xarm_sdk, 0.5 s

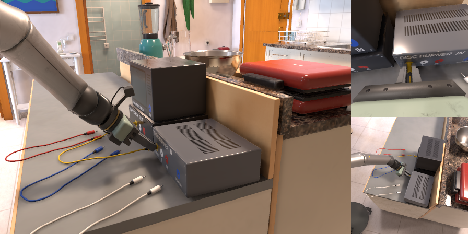R 452 -577 45, -4 -74 -67, -100 5 -1, 11. Base. Camera -258 -346 370, 87 -38 -31, -41 -91 -2
arm.set_servo_cartesian([452.1, -577.1, 45.1, -179.6, -48.0, -93.4])
arm.set_gripper_position(87)
base.move(0.0, 0.0, 0.0)

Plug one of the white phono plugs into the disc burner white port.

arm.set_servo_cartesian([449.9, -568.9, 56.2, -179.5, -48.0, -93.4])
arm.set_gripper_position(203)
base.move(-0.1, 0.0, 0.0)
